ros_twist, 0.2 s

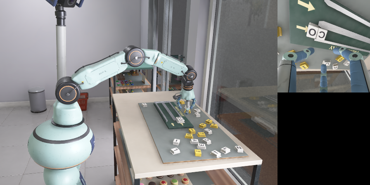R 685 120 93, 10 23 -97, 23 94 25, 59, tips 0 -37 147, 32 19 147, -33 19 147. Base. Camera 117 -1214 658, 18 93 -31, 98 -19 1

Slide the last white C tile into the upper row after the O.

twist: {linear: {x: 0.086, y: 0.055, z: 0.002}, angular: {x: -0.54, y: -0.57, z: 1.46}}
gripper: {position: 0.059}
thumb: {thumb_x: 0.000, thumb_y: 0.000, thumb_z: 0.000}
index: {index_x: 0.000, index_y: 0.000, index_z: 0.000}
middle: {middle_x: 0.000, middle_y: 0.000, middle_z: 0.000}
cmd_vel: {linear: {x: 0.000, y: 0.000}, angular: {z: 0.00}}
